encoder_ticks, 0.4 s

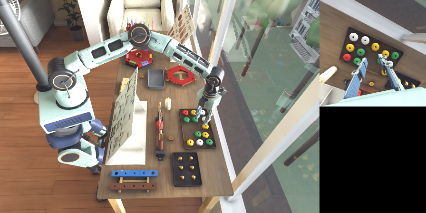R joints 1 68 -48 62 48 69 -66, 613 -261 95, -2 0 -100, 32 -95 0, 42. Torso joints 374. Base. Camera 140 -758 921, 27 60 -75, 92 -39 2
2065,2821,1497,2758,2589,2831,1301,42,374,0,0,2048

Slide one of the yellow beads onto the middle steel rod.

2114,2900,1502,2612,2603,2863,1437,42,375,0,0,2048
